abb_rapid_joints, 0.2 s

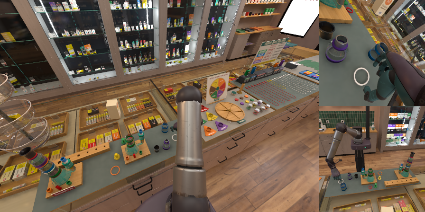R joints 29 61 -18 92 -97 -49 44, 501 -248 53, 0 0 -100, 87 50 0, 40, tips 15 9 116, 15 85 117, 6 44 74, -10 40 66, -22 40 59. Torso joints 933. Base. Camera 19 118 866, 68 -31 -67, -41 -91 0
MoveAbsJ [29.1,61.0,-18.0,91.8,-96.9,-49.3,44.0], vmax, fine, tool0;
g_MoveTo 39.8;
Set_thumb [14.8,9.3,116.0];
Set_index [15.0,84.6,117.3];
Set_middle [6.2,43.5,74.3];
Set_ring [-9.7,40.3,65.8];
Set_little [-21.7,39.5,59.0];
Set_torso [932.5];
Set_base [0.0,0.0,0.0];

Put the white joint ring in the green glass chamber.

MoveAbsJ [29.1,62.1,-17.5,91.6,-96.0,-48.7,43.1], vmax, fine, tool0;
Set_thumb [14.9,9.0,115.9];
Set_index [14.9,85.2,117.1];
Set_middle [6.0,43.5,74.7];
Set_ring [-9.8,40.5,65.2];
Set_little [-21.5,39.5,59.0];
Set_base [0.0,0.2,0.0];
